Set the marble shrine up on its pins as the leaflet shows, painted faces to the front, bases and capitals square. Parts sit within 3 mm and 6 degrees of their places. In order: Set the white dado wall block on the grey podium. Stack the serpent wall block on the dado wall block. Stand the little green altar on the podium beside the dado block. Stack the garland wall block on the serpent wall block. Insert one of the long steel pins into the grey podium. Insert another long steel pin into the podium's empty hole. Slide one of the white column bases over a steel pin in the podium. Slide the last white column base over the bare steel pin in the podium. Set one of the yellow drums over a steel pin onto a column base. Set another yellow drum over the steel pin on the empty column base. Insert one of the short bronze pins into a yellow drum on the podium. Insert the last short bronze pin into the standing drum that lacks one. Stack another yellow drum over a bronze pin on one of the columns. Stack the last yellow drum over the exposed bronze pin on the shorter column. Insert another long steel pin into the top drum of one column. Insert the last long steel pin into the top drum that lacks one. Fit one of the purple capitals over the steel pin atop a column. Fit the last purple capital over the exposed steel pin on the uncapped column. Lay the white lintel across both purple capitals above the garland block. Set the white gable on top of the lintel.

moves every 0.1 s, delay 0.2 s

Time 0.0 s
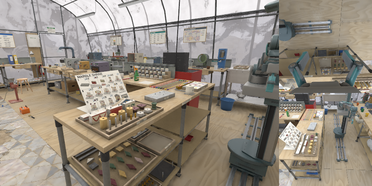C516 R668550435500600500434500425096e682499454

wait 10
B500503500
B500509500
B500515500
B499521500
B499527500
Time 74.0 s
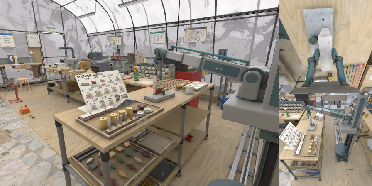C516 R547561597500600500430500571040e565509579

hold
R500492500
R500483500
R500473499
R498468496
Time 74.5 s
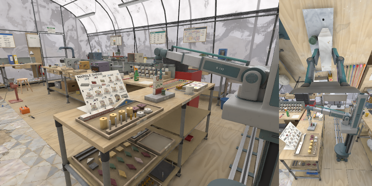C516 R547561597500600500430500571040e565509579

R493469484500498500500
R487475470500496500500
R480483453500491501500
R475492442501486501484
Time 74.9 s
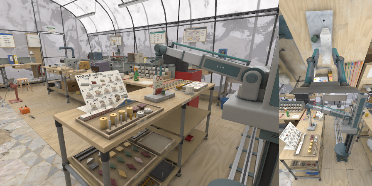C516 R547552595499600500429500571040e564501578

R473499438501480502500
R473504439502477502500
R474506441501475502500
R474508442501475502500
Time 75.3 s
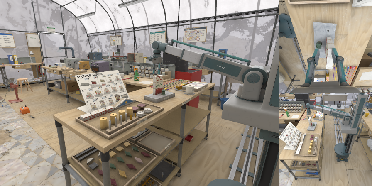C516 R539548577498600501419498558028e558498559

R474509442502474502500
R475509442502474502500
R475509442502474502500
R475509443502474502500
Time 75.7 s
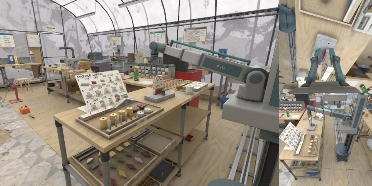C516 R532550560496600502407496537024e554500546

R475509443502474502500
R474509443503474502500
R475509442503474502500
R475509442503475502500
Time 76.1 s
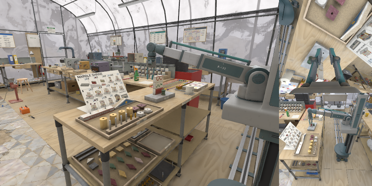C516 R524553542493600503401493509024e549503529

R475509442503475501500
R475509443503475501500
R474509443503474501500
R474509443503474501500
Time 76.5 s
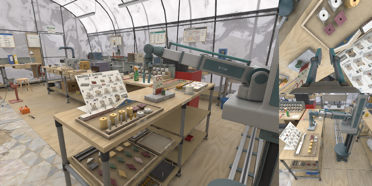C516 R516556524491599505402492481024e544505513

R475509442504474501500
R475509442504475501500
R475510442504475501500
R475509443504475501500
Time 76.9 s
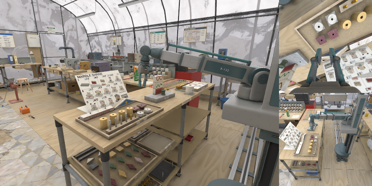C516 R508559505488599506412492454024e538508497

R474509443504474501500
R474509443505474501500
R474511441505475501500
R474514439505476501500
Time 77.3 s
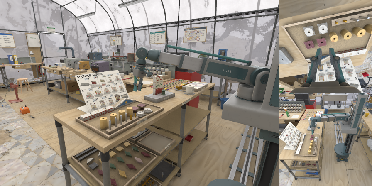C516 R499562485485599507431495428024e531511476

R473518438504479500500
R474522440503483500500
R478526449502489500500
R483528461
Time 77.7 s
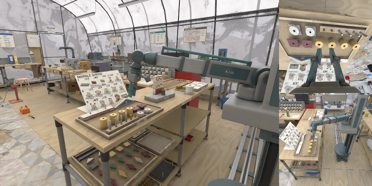C516 R492566468483598509449499414024e526514464

R490526476
R495522488
R498517495
R500513499
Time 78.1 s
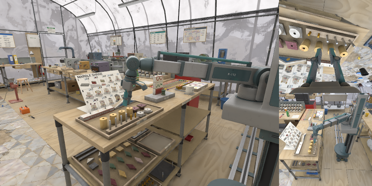C516 R486574454482598509457501410024e521521451

hold
hold
hold
hold
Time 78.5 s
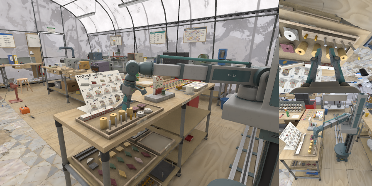C516 R485579453482598509457500410024e520526450

R499507500
R499515500
R499527500
R500533500
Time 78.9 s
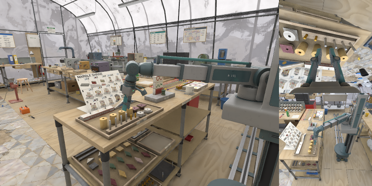C516 R485580453482598509457500410024e520526450

R501532500
R500525500
R500515500
hold
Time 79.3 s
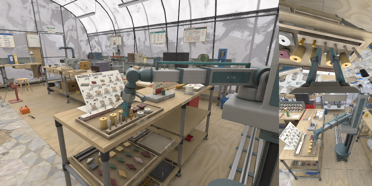C516 R485590453482598509457500410024e520534450

hold
R500501501500500500476
hold
hold
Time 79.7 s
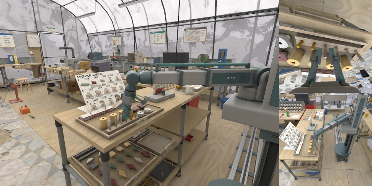C516 R485592453482598509457500410024e520537450

hold
hold
hold
hold
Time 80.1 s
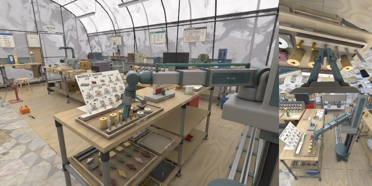C516 R485593453482598509457500410009e520537451

hold
R500493500
R500486500
R500479500
R501474500
R504467504500499500500
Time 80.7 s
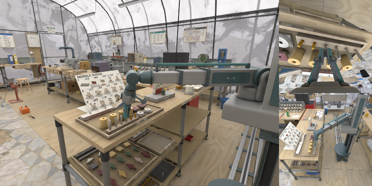C516 R485591453482598509457500410009e520536451

R509461511
R518460525500497500500
R527465539500494500500
R535475551500491500500
